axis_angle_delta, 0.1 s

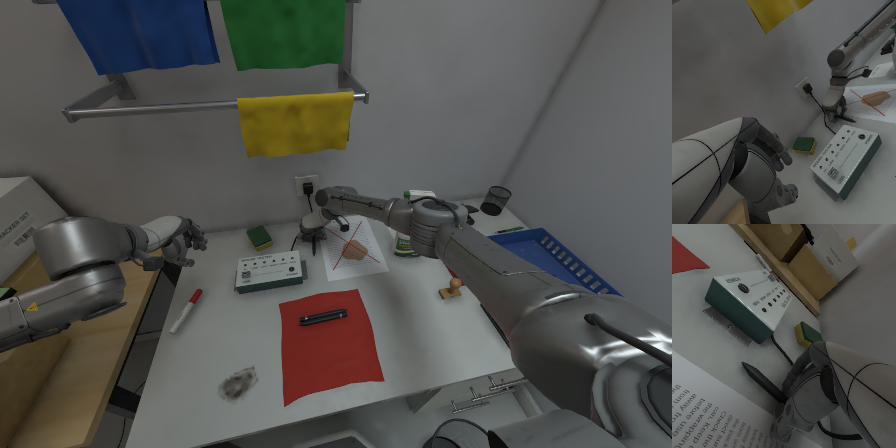R 772 -58 735, 17 -1 -99, 10 100 0, 11, tips 16 32 123, 18 70 124, 7 47 80, -11 43 71. L 573 239 962, 17 -6 -98, -93 33 -18, 26, tips 15 -29 134, 25 -72 135, 7 -72 135, -11 -72 131. Base. Head -11 43. Camera 137 -15 1412, 71 -15 -68, -20 -98 0

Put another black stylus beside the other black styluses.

right position: 0.0 0.0 -0.2; rotation: -0.99 -0.02 -0.12 0.1; gripper: 1.0; thumb: 0.0 0.1 0.0; index: 0.0 -0.1 -0.1; middle: 0.0 0.0 -0.1; ring: 0.0 0.0 0.0
left position: 0.0 0.0 0.0; gripper: 2.7; thumb: 0.0 0.1 0.0; index: 0.0 0.0 0.0; ring: 0.0 0.0 0.0
base: 0.0 0.0 0.0
